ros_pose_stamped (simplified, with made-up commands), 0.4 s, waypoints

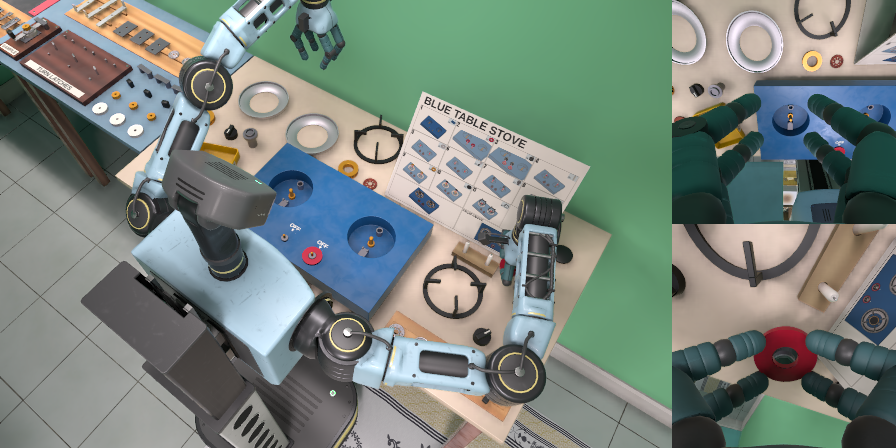R 481 -388 89, 0 -1 -100, 89 46 0, 26, tips 19 -20 109, 19 22 109, -19 21 109, -19 -20 109. L 555 189 355, 0 0 -100, 0 -100 0, 36, tips 19 26 131, 19 -26 131, -19 -26 131, -19 26 131. Base. Camera -146 -413 1120, 41 34 -85, 60 -80 -3
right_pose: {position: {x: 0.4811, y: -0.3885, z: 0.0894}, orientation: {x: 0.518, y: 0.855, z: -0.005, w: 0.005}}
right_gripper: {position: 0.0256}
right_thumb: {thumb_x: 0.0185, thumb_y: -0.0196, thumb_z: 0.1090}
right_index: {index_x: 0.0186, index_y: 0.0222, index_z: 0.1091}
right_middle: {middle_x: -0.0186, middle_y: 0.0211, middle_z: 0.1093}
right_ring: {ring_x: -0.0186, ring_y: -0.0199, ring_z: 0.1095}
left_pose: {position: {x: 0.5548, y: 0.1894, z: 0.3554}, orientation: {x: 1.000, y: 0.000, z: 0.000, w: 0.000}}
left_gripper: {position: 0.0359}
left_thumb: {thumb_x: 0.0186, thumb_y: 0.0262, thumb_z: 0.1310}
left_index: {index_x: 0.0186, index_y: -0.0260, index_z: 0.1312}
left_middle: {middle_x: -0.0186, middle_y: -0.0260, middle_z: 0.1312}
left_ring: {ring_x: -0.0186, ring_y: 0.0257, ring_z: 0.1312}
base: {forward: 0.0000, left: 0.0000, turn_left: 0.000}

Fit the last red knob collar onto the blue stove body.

right_pose: {position: {x: 0.4096, y: -0.2398, z: 0.1024}, orientation: {x: 0.473, y: 0.881, z: -0.004, w: -0.002}}
right_gripper: {position: 0.0110}
right_thumb: {thumb_x: 0.0185, thumb_y: -0.0154, thumb_z: 0.1064}
right_index: {index_x: 0.0186, index_y: 0.0148, index_z: 0.1055}
right_middle: {middle_x: -0.0186, middle_y: 0.0146, middle_z: 0.1055}
right_ring: {ring_x: -0.0186, ring_y: -0.0136, ring_z: 0.1057}
left_pose: {position: {x: 0.5550, y: 0.1895, z: 0.3554}, orientation: {x: 1.000, y: 0.000, z: 0.000, w: 0.000}}
left_gripper: {position: 0.0361}
left_thumb: {thumb_x: 0.0186, thumb_y: 0.0264, thumb_z: 0.1314}
left_index: {index_x: 0.0186, index_y: -0.0265, index_z: 0.1315}
left_middle: {middle_x: -0.0186, middle_y: -0.0265, middle_z: 0.1315}
left_ring: {ring_x: -0.0186, ring_y: 0.0256, ring_z: 0.1312}
base: {forward: -0.0001, left: 0.0001, turn_left: 0.000}
